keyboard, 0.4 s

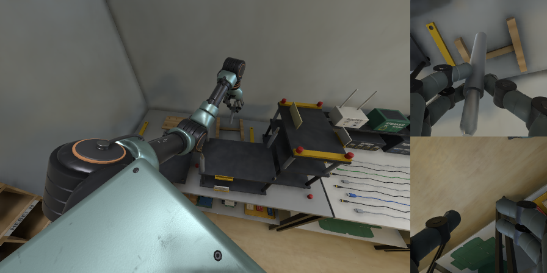R 343 729 -144, 17 98 -3, -61 13 78, 36, tips 0 -27 145, 12 26 147, -12 26 147. L 148 494 601, 15 98 15, -86 6 51, 8, tips 0 12 144, 12 -14 145, -12 -13 145. Base. Head 40 50. Camera 1612, 0 77 63, 100 0 0

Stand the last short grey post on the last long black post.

R> s4 L> r3 s4 x8 B -69 -65 0.0
